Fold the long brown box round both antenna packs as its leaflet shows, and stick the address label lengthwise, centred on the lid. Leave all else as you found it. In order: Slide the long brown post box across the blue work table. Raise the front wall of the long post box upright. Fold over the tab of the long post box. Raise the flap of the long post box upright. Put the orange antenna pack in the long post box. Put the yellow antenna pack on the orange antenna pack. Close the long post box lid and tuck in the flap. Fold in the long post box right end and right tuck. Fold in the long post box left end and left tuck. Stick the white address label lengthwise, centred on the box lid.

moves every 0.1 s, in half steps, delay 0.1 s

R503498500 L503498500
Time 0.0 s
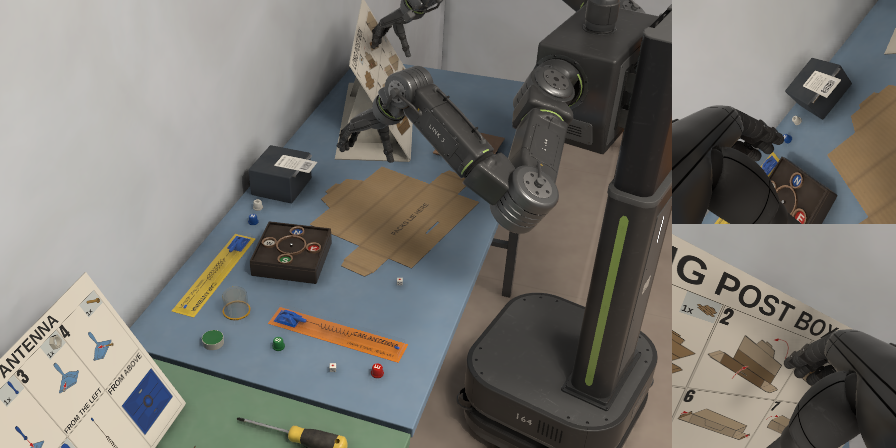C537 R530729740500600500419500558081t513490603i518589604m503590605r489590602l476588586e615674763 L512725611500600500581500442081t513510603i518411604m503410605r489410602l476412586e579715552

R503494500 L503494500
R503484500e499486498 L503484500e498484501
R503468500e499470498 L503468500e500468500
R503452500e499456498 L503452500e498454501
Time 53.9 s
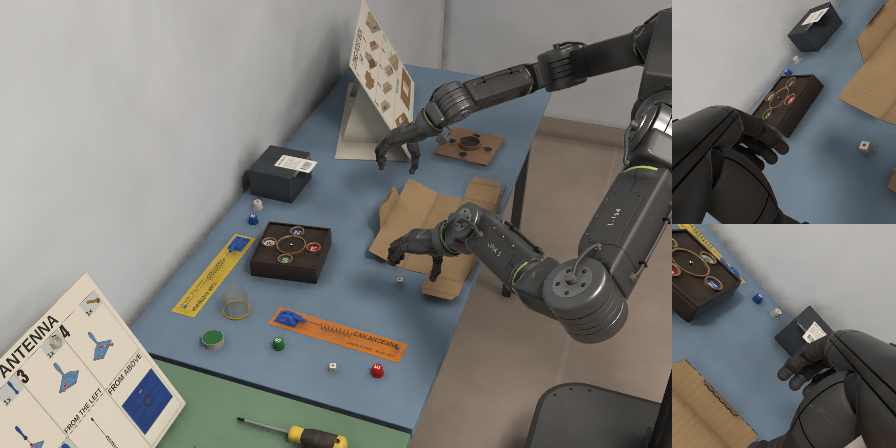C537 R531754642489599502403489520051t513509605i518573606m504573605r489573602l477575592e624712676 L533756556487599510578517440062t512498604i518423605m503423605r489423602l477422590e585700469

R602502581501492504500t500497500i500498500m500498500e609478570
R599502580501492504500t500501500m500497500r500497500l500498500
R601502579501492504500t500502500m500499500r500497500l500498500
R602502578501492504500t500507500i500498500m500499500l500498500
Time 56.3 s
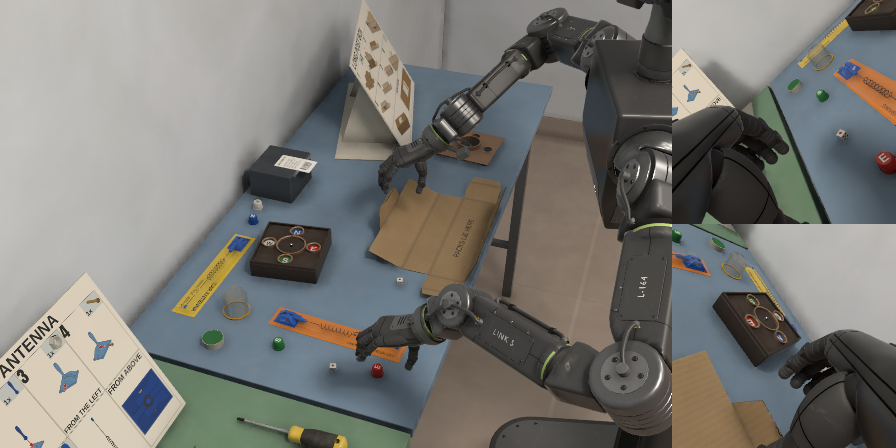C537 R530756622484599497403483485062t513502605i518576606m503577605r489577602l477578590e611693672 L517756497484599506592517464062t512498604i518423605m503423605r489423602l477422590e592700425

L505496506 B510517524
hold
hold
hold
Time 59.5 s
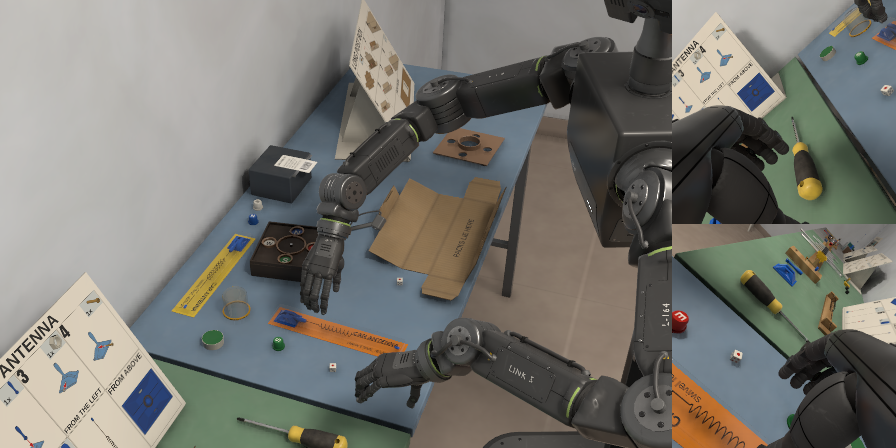C537 R491767545497600492464491407062t513502605i518576606m503576605r489577602l477578591e551706621 L516756476484599504595517474062t512498604i518423605m503423605r489423602l477422590e596700414

R503572500t500503500m500499500r500498500l500499501
R504556502t500508500i500496500m500497500
R502534503t500501500i500501500m500499500
Rt500506500i500497500m500497500
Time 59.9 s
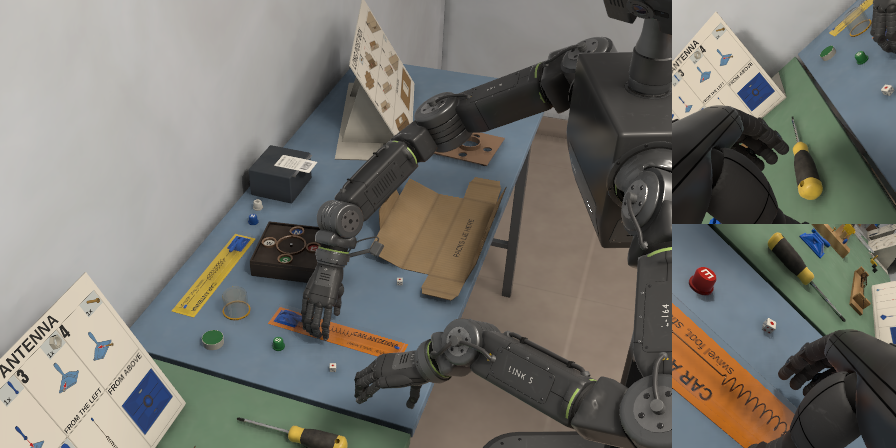C537 R492780545500600499464499407057t513505605i518575606m503575605r489575602l477577591e550711613 L516756476484599505595517474062t512498604i518423605m503423605r489423602l477422590e596700414

Rt500496500i500500499m501500500
Rt500502500i500499500m500497500r500497500l500496500
Rt500504500i500495500m500492500r500492500l500491500
Rt500509500i500489500m500488500r500488500l500488500
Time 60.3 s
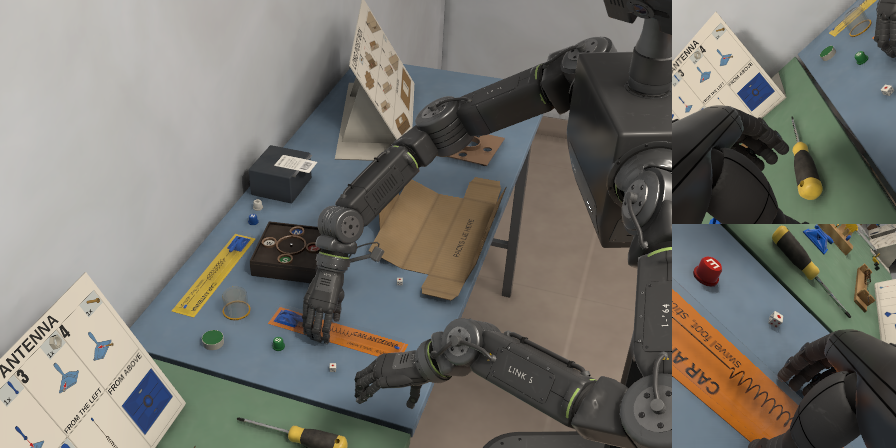C537 R492784545500600500464499407052t513508605i518573605m504573605r489574602l477575592e551712612 L516756476484599505595517474062t512498604i518423605m503423605r489423602l477422590e596700414

Rt500504500i500489500m500495500r500490500l500495500
Rt500498500i500495500m500500499r500495500l500496500
Rt500504499i500500499m500499499r500499500l500497500
Rt500514498i500498499m500497499
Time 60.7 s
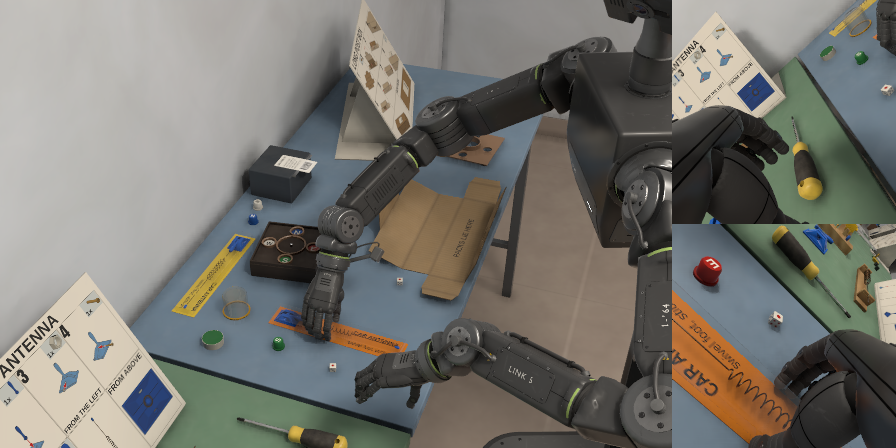C537 R492784545500600500464499407042t513510605i518565606m503565605r489563602l477565592e551712612 L516756476484599505595517474062t512498604i518423605m503423605r489423602l477422590e596700414

Rt501521496i500494499m500495499r500499500
Ri500492499m500495499
Ri500490499m500493499r500497499l500499500
Ri500489499
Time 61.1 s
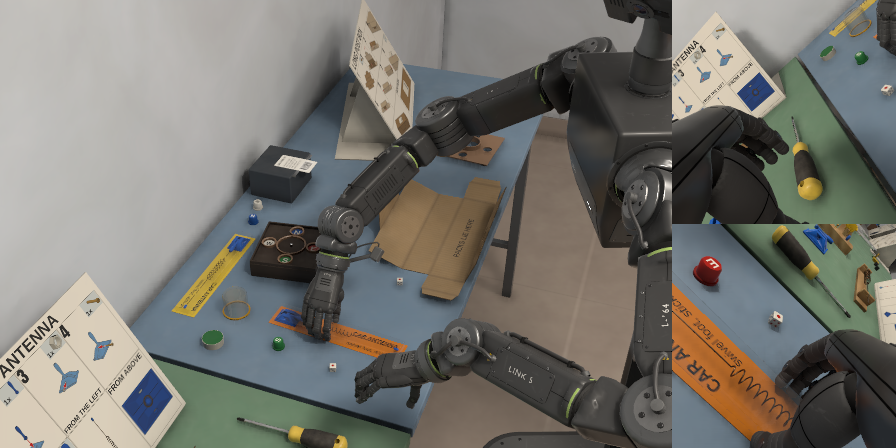C537 R492784545500600500464499407039t514514604i518566605m503565605r489565602l477562592e551712612 L516756476484599505595517474062t512498604i518423605m503423605r489423602l477422590e596700414

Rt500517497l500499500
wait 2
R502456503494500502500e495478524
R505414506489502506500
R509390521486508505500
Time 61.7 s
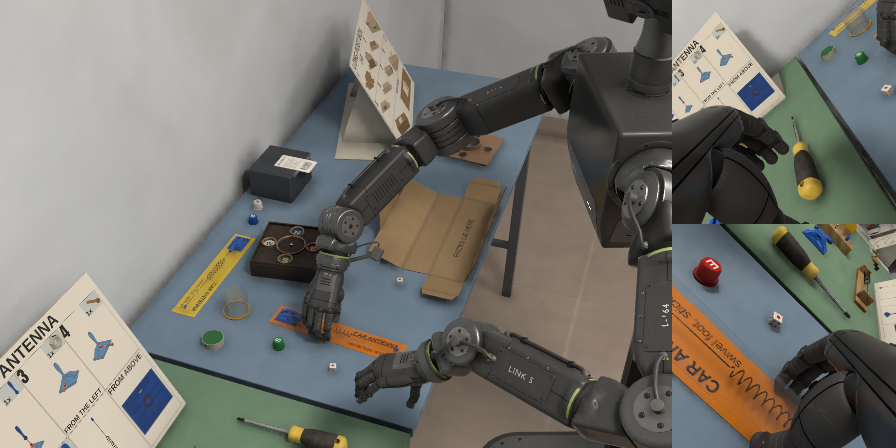C537 R492784545500600499464499407039t514513604i518565605m503564605r489564602l477561592e551712613 L516756476484599505595517474062t512498604i518423605m503423605r489423602l477422590e596700414

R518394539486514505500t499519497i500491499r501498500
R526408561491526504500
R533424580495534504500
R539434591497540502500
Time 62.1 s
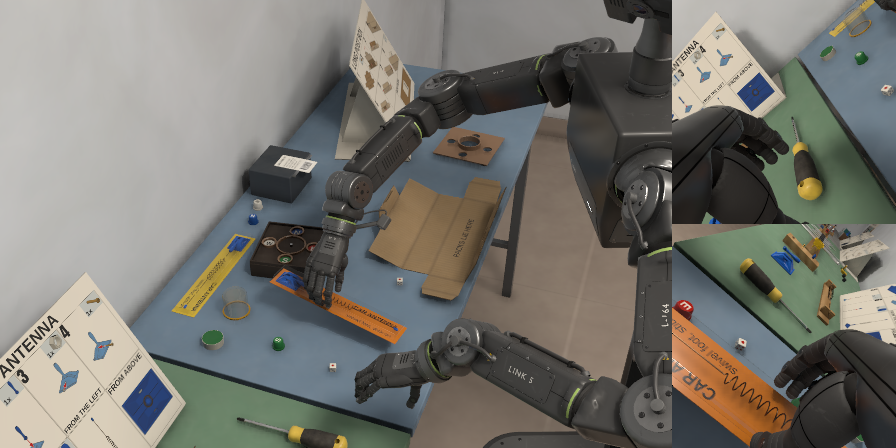C537 R493764550495600492457491410039t513513605i518565606m503565605r490564602l477561592e553703628 L516756476484599505595517474062t512498604i518423605m503423605r489423602l477422590e596700414

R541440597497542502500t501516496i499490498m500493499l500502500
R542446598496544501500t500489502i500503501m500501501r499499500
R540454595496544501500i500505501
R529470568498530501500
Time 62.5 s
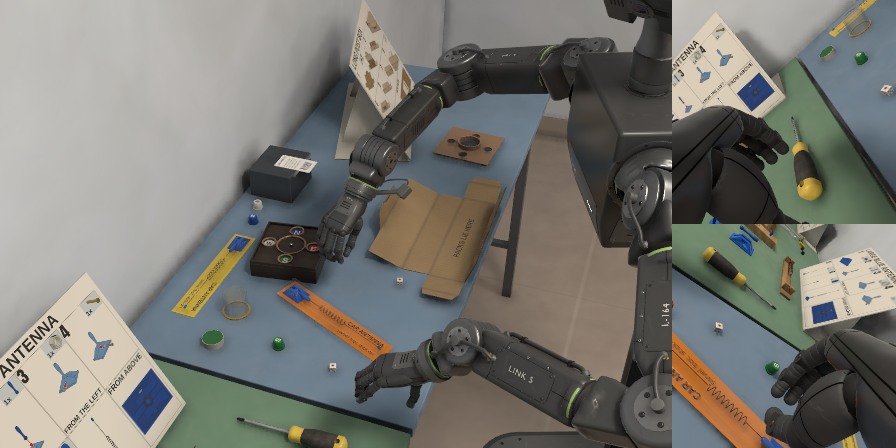C537 R500754566491599492437488424012t513531602i517555604m503557604r490562602l477562592e565698644 L516756476484599505595517474062t512498604i518423605m503423605r489423602l477422590e596700414

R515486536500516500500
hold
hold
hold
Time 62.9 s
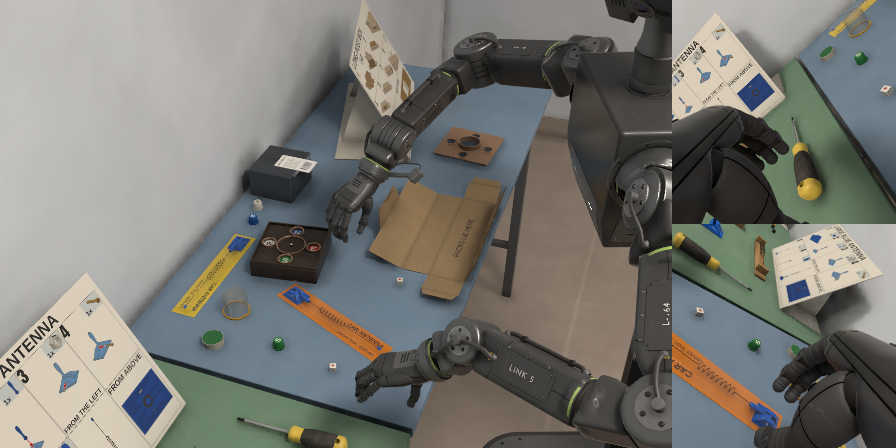C537 R503750575489599492427487433030t513518604i518561605m503560605r489561602l477563592e572696650 L516756476484599504595517474062t512498604i518423605m503423605r489423602l477422590e596700414

hold
R492512486500498500500t500497500i500503500m500504500r500503500l500503500
R481526472502496499500m500503500
R471538459500494497500t500494500i500506500m500506500r500506500l500505500
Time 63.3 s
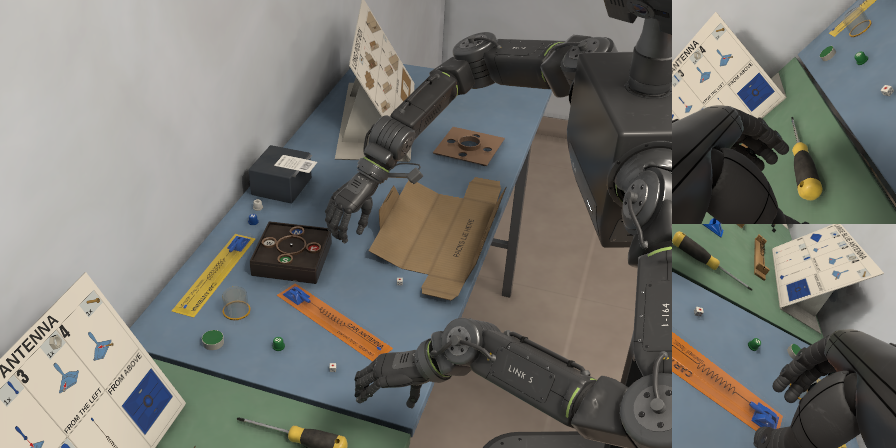C537 R502750575490599493427487433031t513517604i518561605m503561605r489562602l477564592e571696650 L516756476484599505595517474062t512498604i518423605m503423605r489423602l477422590e596700414

R469540456500494497500t500498500i500502500m500502500r500502500l500502500
R470540457502494499500t500494500i500506500m500507500r500506500l500506500
R473540458502494499500t500498500i500502500m500502500r500502500l500502500
R473538458502494499500t500493500i500507500m500507500r500507500l500507500
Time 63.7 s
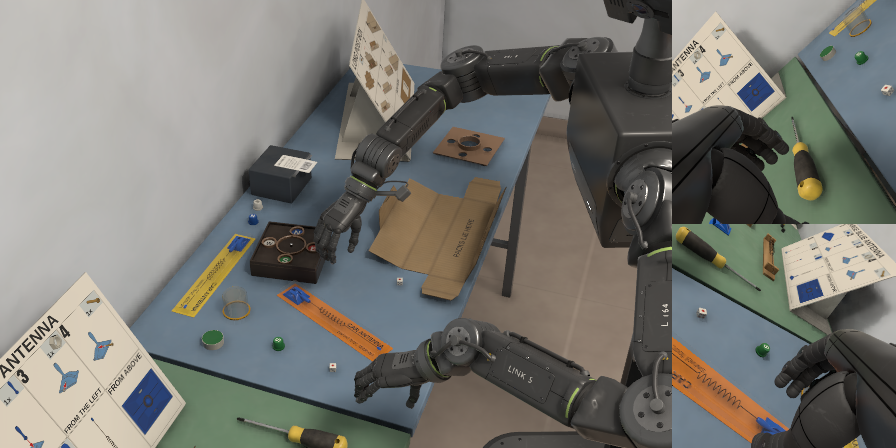C537 R497757567492599493429489430041t512513604i518566605m503566605r489567602l477568592e564700643 L516756476484599505595517474062t512498604i518423605m503423605r489423602l477422590e596700414

R470538457502492499500t500498500i500502500m500501500r500502500l500501500
R469538456502492499500t500493500i500506500m500506500r500506500l500503500
R471536459502494499500t500494500i500506500m500506500r500506500l500504499
R481526472l500504499
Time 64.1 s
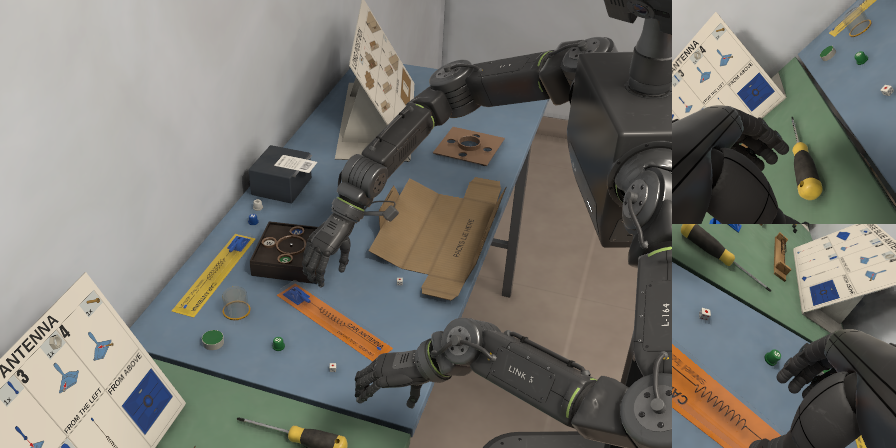C537 R491765560494600493432491427051t512508604i518571605m503571605r489572602l477573592e558704634 L516756476484599504595517474062t512498604i518423605m503423605r489423602l477422590e596700414

Rl500503499
hold
hold
R501532502506500495500
